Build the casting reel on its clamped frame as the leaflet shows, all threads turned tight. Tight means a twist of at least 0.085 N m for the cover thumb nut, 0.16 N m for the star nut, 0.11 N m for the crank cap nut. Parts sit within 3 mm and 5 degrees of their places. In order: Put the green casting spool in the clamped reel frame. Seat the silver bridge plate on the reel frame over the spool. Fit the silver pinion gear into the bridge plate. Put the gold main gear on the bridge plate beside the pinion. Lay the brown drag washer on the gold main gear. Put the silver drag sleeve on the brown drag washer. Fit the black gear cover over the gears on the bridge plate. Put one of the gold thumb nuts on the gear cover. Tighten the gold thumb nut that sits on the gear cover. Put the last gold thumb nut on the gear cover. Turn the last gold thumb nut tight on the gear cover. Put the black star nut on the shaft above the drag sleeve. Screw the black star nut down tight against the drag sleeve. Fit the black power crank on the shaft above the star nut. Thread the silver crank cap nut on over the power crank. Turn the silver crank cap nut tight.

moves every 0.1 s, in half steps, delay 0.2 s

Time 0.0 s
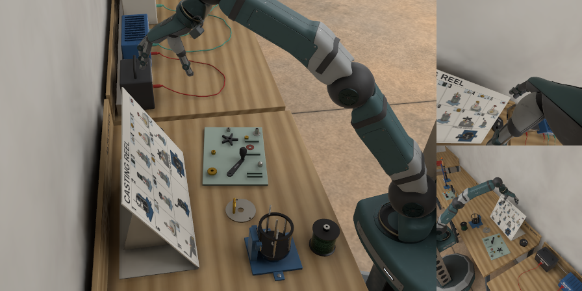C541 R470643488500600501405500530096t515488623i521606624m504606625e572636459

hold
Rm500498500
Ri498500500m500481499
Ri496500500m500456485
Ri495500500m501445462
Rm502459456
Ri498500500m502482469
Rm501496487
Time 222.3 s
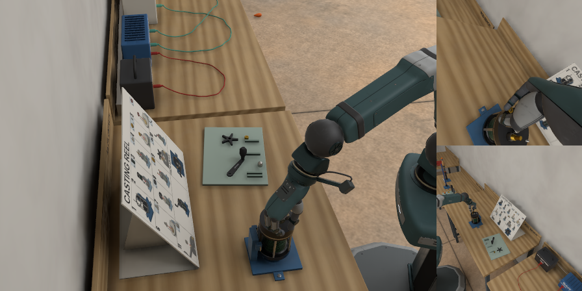C541 R538701414515599507413517454004t515532624i516557625m506543574e629625469

Ri487533500
Ri487535500
R473498520
Ri486536500
Ri486537500
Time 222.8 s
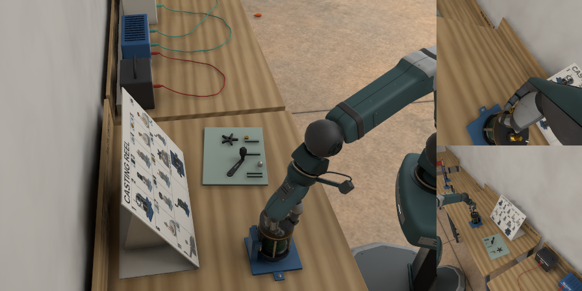C541 R538701414515599507413517454004t515532624i516558624m506544574e629625468

Ri486538499
Ri491519498
Ri501479500
R504500499i503473501
R506502495500498500500i503478500
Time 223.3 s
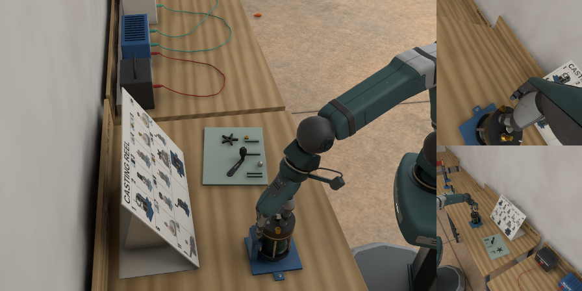C541 R534701417515599507412516456022t515532624i511594626m506543574e627625469

R512500489500496500500i501489499
R518500484498496504500i501492498
R520500483496496508500i501494498
hold
Ri500499500
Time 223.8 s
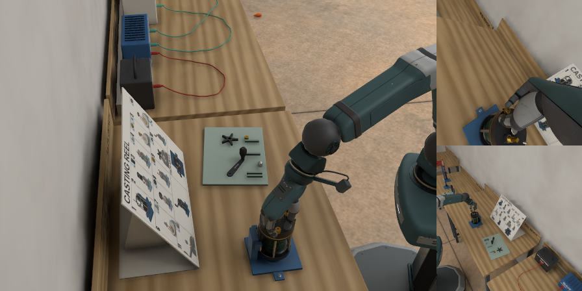C541 R537701414513599507413515453007t515532624i515565626m506543574e629625469

R500502500
hold
hold
hold
Rt500498500i500502500
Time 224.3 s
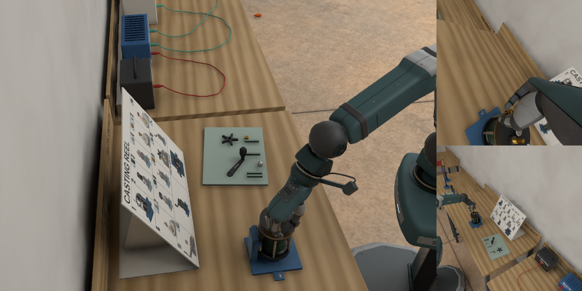C541 R538701413511599505413512452005t515532624i515562625m506543574e631624469

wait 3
R500494500
R500474500
R496454505500500503500
R483452525492506513500
R471464544488512524500
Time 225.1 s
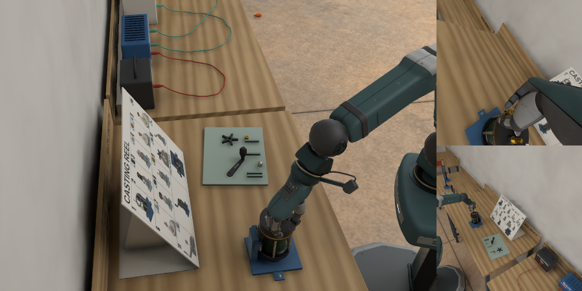C541 R538699413511599505413512452008t515530624i516563625m506543574e631624469

R463476557486514528500
R459486563487514530500
R457494569488516531500
R458496578488518531500
R459498585490518530500
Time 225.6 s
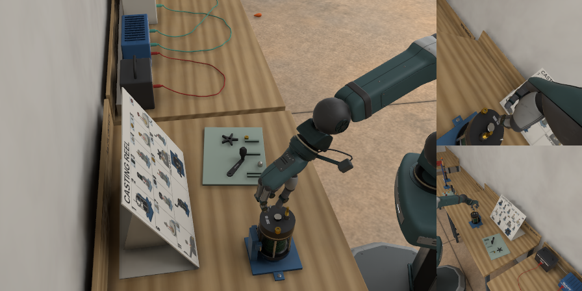C541 R530690424490599495409489461008t515530624i515563625m506544574e639621476

R459502593493520528500
R461504601495522524500
R466506605495522521500
R471508606498522517500
R474510606500522513500
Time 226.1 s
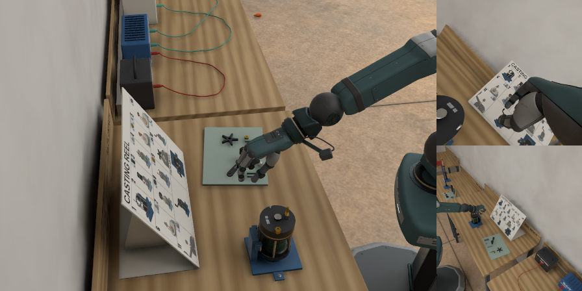C541 R519690443466594491409465477008t515530624i515563625m506544574e642620480

R481510609500522507500
R487512610501522504500
R494514609502522499500
R497516610501522494500
R503516608500522490500
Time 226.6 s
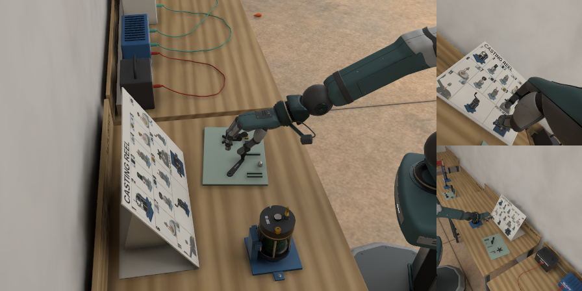C541 R512692474453588498412453498008t515530624i515563625m506544574e641621483

R508518608500520487500
R514522606500520483500
R519526606498520477500
R523530602495520474500
R527536597493520470500
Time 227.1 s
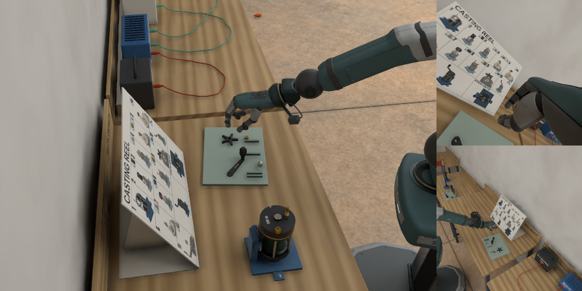C541 R513697502463593506409462515008t515530624i515563625m506544574e638621486

R529544590492518469500
R530552580492516469500
R524564567493514473500
R520572550493510480500
R513564530496506488500
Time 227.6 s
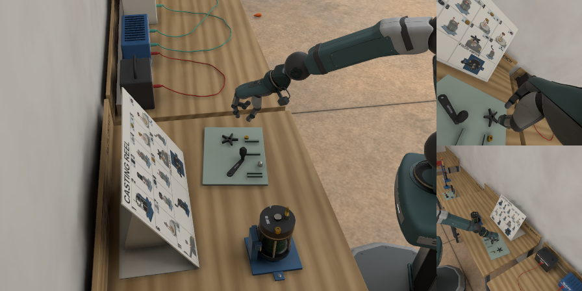C541 R521709526490599503406489533008t515530624i515563625m506543574e631623492

R505548514
R504526505
R501510502
hold
hold
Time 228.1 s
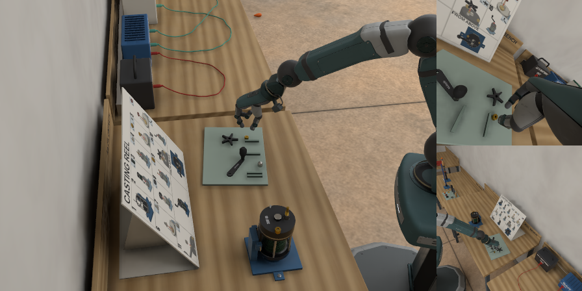C541 R524723533500600500408500538008t515530624i515563625m506543574e623627496

hold
R502502499504494499500
R500506497509488498500
R500512497512482496500
R500514497515480496500
R498516497515478496500
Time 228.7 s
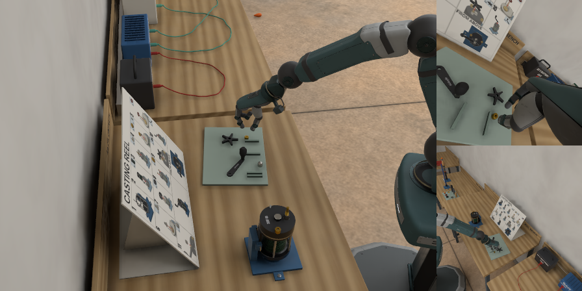C541 R524724533500600503406499534008t515530624i515563625m506544574e623627496

R499516496516476495500
R499516496518476497500
R500514497516480498500
R500512497510484497500
R500508497508488497500
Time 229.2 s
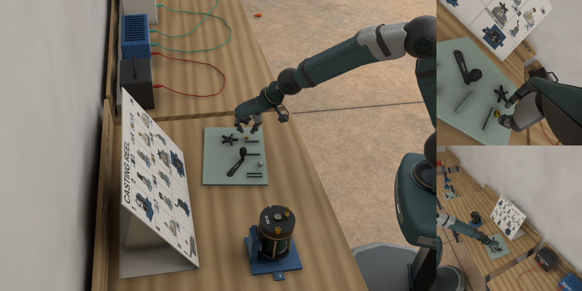C541 R524728533502598518401499513008t515530624i515563625m506544574e622628496

R500504497504494499500
hold
R500506500
R498514501
R500518500
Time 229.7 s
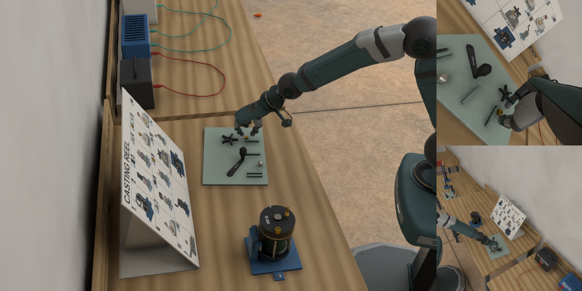C541 R524730532501597525400500504008t515530624i515563625m506543574e621628496

R500516500
hold
hold
hold
Rt500506500i500495500
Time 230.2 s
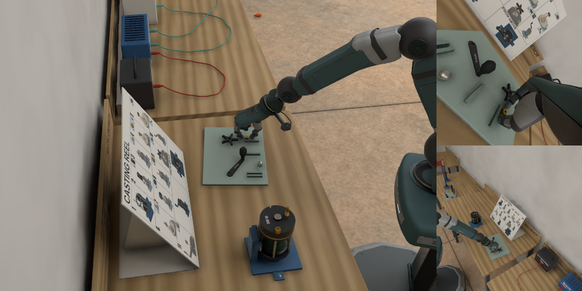C541 R524733532501597525400500504008t515530624i516563625m506543574e619629497

R500502500
Rt500506500i500495500
Rt501505500i501494500
Rt501503499i501496499
Rt501507497i501492497m500500497
R503494500i501493497
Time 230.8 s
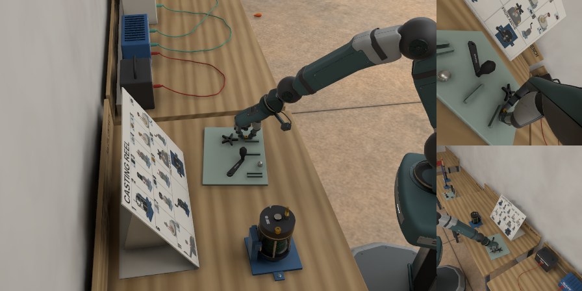C541 R524733532501597525400500504001t515535625i515559626m506543574e619629497

R502476499t500509498i501491498m500500497
R501450494501498502500t500507498i501493498m500500497
R502426483503496508500t500505499i501494499m500500497
R505416466505494516500m500500497
R509416448508492524500t501506499
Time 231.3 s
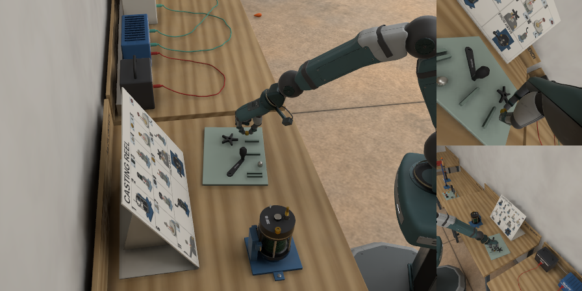C541 R524726531500597525400499503001t515535624i516558626m506544570e622627496

R511426434509488528500
R511438424508486531500
R511448417508484531500
R511454410507482530500
R511458404506480528500t501507498i501493498
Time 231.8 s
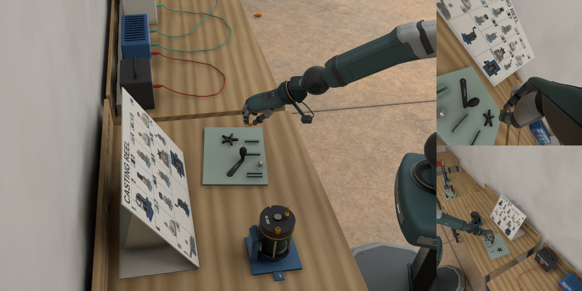C541 R526705515473591531404474492001t515535625i516558626m506544568e641621487

R511464400503478525500t501508498m500500499
R510468396500478517500i501492497m500500498
R509472394498476511500t501509497
R509476394500476503500t501508497m500501498
R507480392499476496500
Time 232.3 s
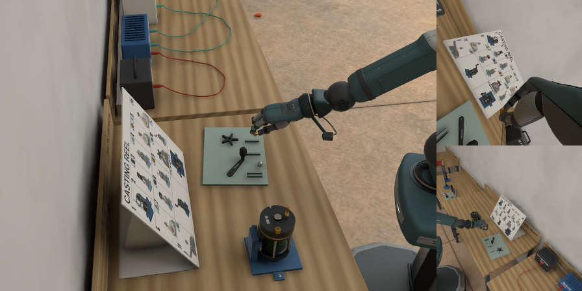C541 R528695490448581527415455473001t515535625i516558626m506544567e655619483

R506482391499476488500
R507486388500476480500
R505490392503476473500
R502494399505478469500
R503498406506480468500
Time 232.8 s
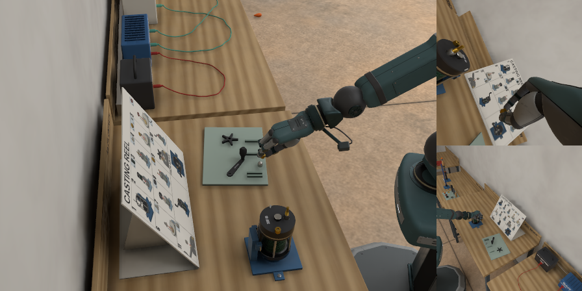C541 R530690462451586516419462454001t515535624i516558626m506545565e658619484

R503502413508482467500
R503508420509484468500
R502514429510486470500
R501522444509488476500t500507498
R501532464505494484500t500505499i501495499m500499500
